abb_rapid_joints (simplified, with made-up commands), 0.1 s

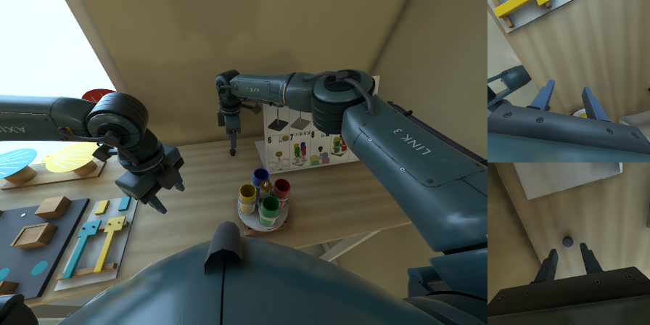R joints 95 -3 -112 42 -70 79 -53, 591 -6 78, 1 0 -100, -100 -10 -1, 43. L joints 110 47 -106 132 -81 79 -36, 326 148 134, 1 -1 -100, 88 -48 1, 54. Torso joints 323. Base. Head -5 47. Camera 109 -7 471, 68 -6 -73, -9 -100 0
T_ROB_R: MoveAbsJ [94.7,-3.3,-111.8,42.0,-70.3,78.6,-53.1], v10, fine, tool0;
T_ROB_R: g_MoveTo 43.2;
T_ROB_L: MoveAbsJ [109.9,46.5,-106.1,131.6,-81.0,79.5,-36.4], v10, fine, tool0;
T_ROB_L: g_MoveTo 53.8;
Set_torso [323.3];
Set_base [0.0,0.0,0.0];
Set_head [-4.9,47.0];

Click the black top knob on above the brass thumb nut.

T_ROB_R: MoveAbsJ [94.3,-3.2,-112.0,42.3,-70.6,77.9,-52.8], v40, fine, tool0;
Set_base [0.1,0.0,0.0];
Set_head [-4.8,46.9];
